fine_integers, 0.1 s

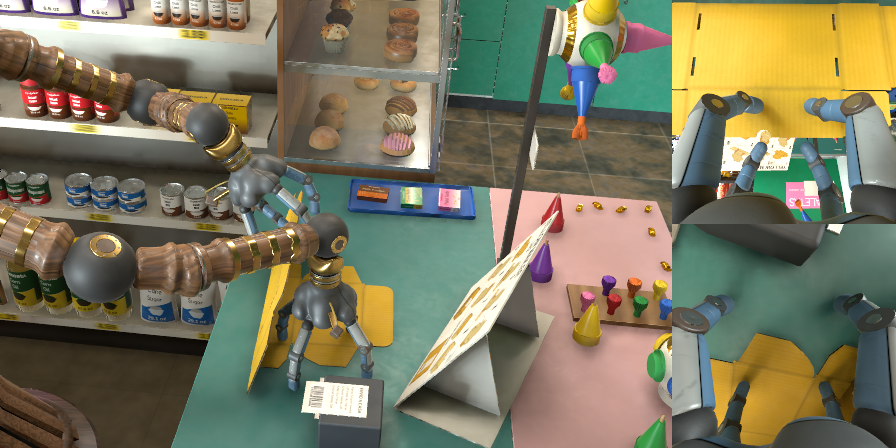R 846 -75 21, 1 -3 -100, -85 52 -2, 181, tips 0 -100 179, 100 0 179, 0 101 178, -100 0 179. L 777 106 203, 61 -2 -79, -54 72 -43, 85, tips 0 52 179, 53 0 179, 0 -52 179, -52 0 179. Base. Camera 868 -1265 1140, -1 83 -56, 100 3 3
84574,-7501,2134,15280,-27380,453,18132,0,-9994,17915,10022,-43,17915,10,10098,17836,-10001,16,17872,77721,10584,20285,-9300,23378,-3438,8467,0,5202,17871,5251,26,17888,0,-5225,17909,-5232,3,17908,0,0,0

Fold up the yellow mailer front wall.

84470,-7465,1017,15222,-27386,1305,16633,0,-9983,17920,10074,-45,17876,-265,9595,18022,-9964,161,17907,80249,10589,19549,-9427,23674,-3319,8519,0,5254,17869,4998,-168,17888,0,-5256,17916,-5261,3,17916,0,-4,-1
